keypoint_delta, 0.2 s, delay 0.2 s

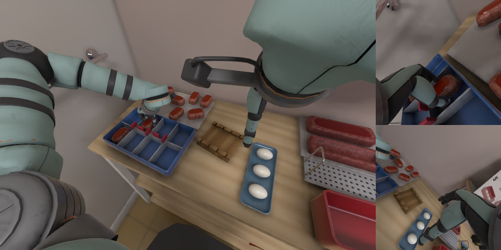R 103 189 178, 0 100 0, 43 0 90, 81, tips 13 -10 103, 18 89 104, 3 90 105. L -192 449 430, 0 100 -1, 88 0 -47, 21, tips 13 -16 105, 13 -61 105, 5 -38 54. Base. Head 26 41. Camera 491, -4 74 67, 100 6 0

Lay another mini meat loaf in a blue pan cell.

R500500500 L499510499488500508514500494t500494499i501506499m500500500 B500500500
